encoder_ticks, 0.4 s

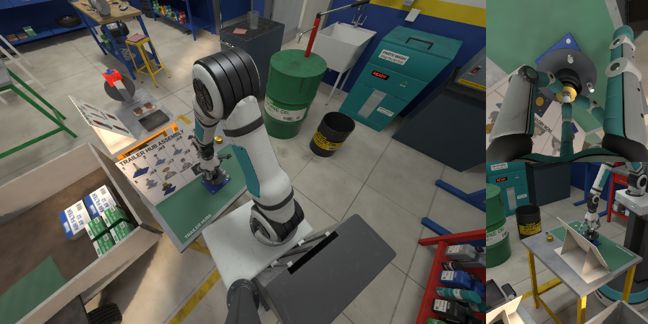R joints -8 28 127 0 26 -97, 465 61 122, 0 0 -100, -25 97 0, 28, tips 0 -23 132, 100 -32 140, 13 16 133, -13 17 133, -98 -32 141. Torso joints 781. Base. Camera 2 151 894, 47 -29 -84, -52 -85 0
1953,2362,3491,2053,2338,948,28,0,-23,132,100,-32,140,13,16,133,-13,17,133,-98,-32,141,781,0,0,2048

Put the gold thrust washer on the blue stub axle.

1953,2374,3489,2053,2327,948,13,0,-19,130,100,-32,140,12,14,131,-10,13,130,-99,-32,141,781,0,0,2048
